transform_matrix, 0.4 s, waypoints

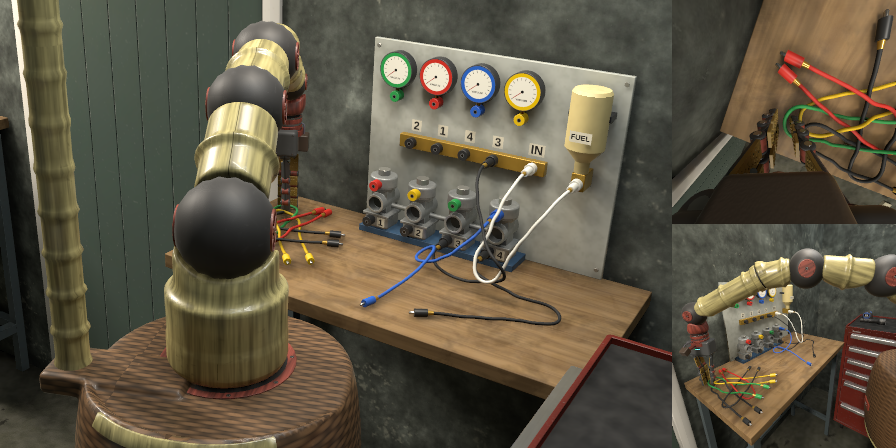R 846 113 20, 0 0 -100, -99 -10 0, 18. Base. Camera -915 -298 746, 91 15 -39, 18 -98 3
matrix: 0.100 -0.995 -0.005 0.846 -0.995 -0.100 -0.003 0.113 0.002 0.005 -1.000 0.020; gripper: 0.018
base: 0.000 0.000 0.000

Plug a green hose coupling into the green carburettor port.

matrix: 0.100 -0.995 -0.005 0.845 -0.995 -0.100 -0.004 0.113 0.003 0.005 -1.000 0.020; gripper: 0.000
